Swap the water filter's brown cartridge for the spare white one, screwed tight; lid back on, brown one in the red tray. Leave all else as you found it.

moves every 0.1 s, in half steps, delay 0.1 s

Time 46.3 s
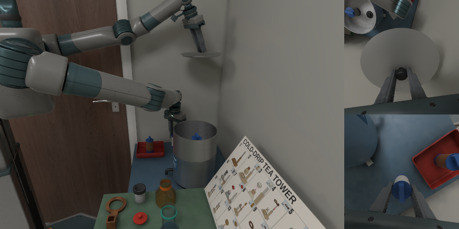C522 R507653522503600503422501562047e481562441 L542529529536592516459500591029e441505526

R518354466514496486500
R520356467514498486500
R520356465514498486500
R522358463515498484500
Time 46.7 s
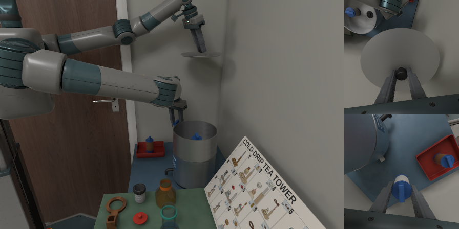C522 R510631517512599511421502561047e492551426 L542529529536592516459500591029e441505526

R525360459515496484500
R528364452515496482500
R532368442515496484500
R534382427503498492500
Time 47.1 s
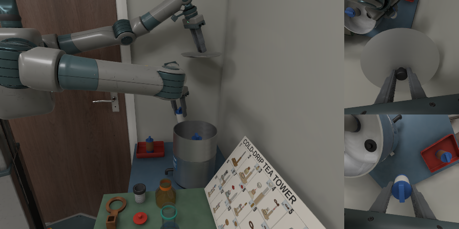C522 R515609511520596519420505560047e498540413 L542529529536592516459500591029e441505526

R539400409491498507500
R542432391479498517500
R546462380474498524500
R546500378473498526500
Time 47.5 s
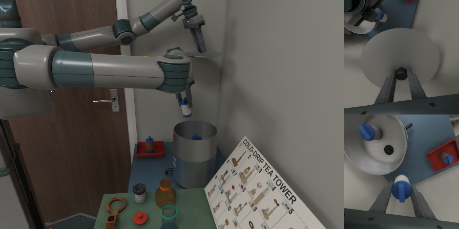C522 R521593498520596518419506559047e500530400 L542528529536592516459500591029e441505526

R543534385473498526500
R528574413478498523500
R515604446485498518500
R502616474490498511500
